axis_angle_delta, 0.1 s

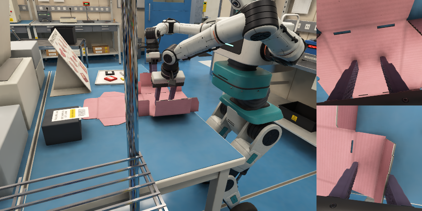R 439 -169 29, 2 25 -97, -7 -97 -25, 51. L 453 31 18, -3 -38 -93, 100 -7 0, 50. Base. Camera 745 838 431, -28 -85 -45, -95 30 3

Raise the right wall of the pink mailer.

right position: 0.2 1.0 1.4; rotation: 1.00 -0.01 0.01 3.8; gripper: 5.0
left position: 0.1 0.0 -1.4; rotation: 0.82 0.16 0.55 0.3
base: 0.0 0.0 0.0
